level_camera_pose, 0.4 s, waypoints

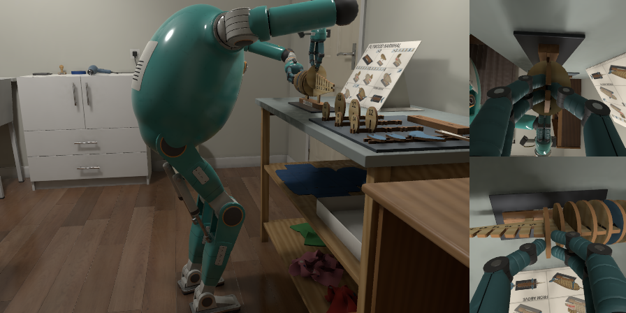R 330 35 1667, 0 100 9, -15 -9 98, 5, tips 0 -11 145, 12 12 147, -12 11 147. L 298 113 1896, 13 47 -88, 99 -1 14, 0, tips 0 9 145, 12 -8 146, -12 -8 146. Base. Camera 1017, 0 24 97, 100 1 0
R583509667500600509485491598005t500500500i500500500m500500500 L575528724513547412599499514000t500500500i500500500m500500500 B500500500

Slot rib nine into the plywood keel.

R582505667499599513485487598015t500495500i500505500m500504500 L575528724513547413599499514000t500480489i500516493m500515493
